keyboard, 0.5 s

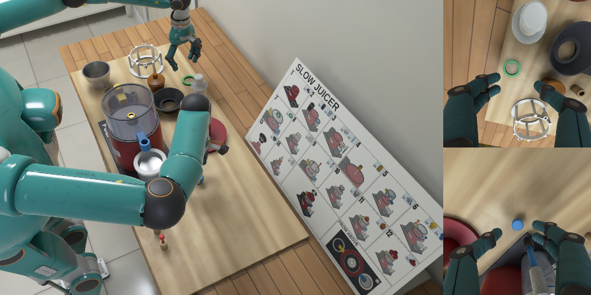R -66 939 685, -1 100 -3, -32 -3 -95, 50, tips 0 -34 145, 12 33 146, -12 33 146. L -128 903 1101, -1 100 1, -74 0 -67, 56, tips 0 37 145, 12 -36 146, -12 -36 146. Base. Camera 1007, 0 78 63, 100 0 0

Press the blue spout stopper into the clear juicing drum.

L> d6 f42 w9
